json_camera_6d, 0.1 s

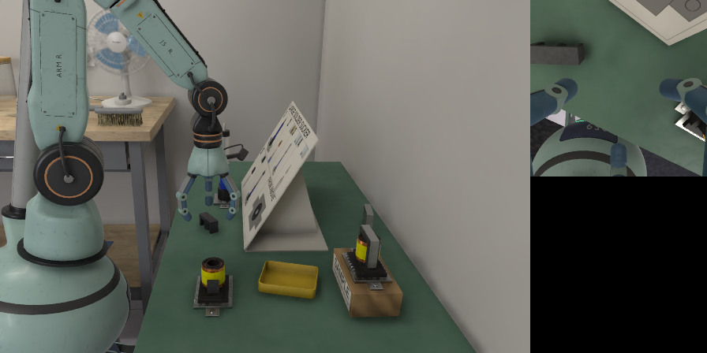R -125 74 966, -3 94 33, 12 34 -93, 86, tips 0 -51 146, 44 25 146, -44 26 146. Base. Camera 501, 3 -94 -35
{"arm": {"position": [-0.125, 0.074, 0.966], "rotation": [0.992, -0.012, 0.125, 0.122, 0.336, -0.934], "gripper": 0.086, "thumb": [0.000, -0.051, 0.146], "index": [0.044, 0.025, 0.146], "middle": [-0.044, 0.026, 0.146]}, "base": [0.000, 0.000, 0.000]}

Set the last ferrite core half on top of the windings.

{"arm": {"position": [-0.146, 0.065, 1.015], "rotation": [0.993, -0.005, 0.117, 0.111, 0.353, -0.929], "gripper": 0.086, "thumb": [0.000, -0.051, 0.146], "index": [0.044, 0.025, 0.146], "middle": [-0.045, 0.026, 0.146]}, "base": [0.000, 0.000, 0.000]}
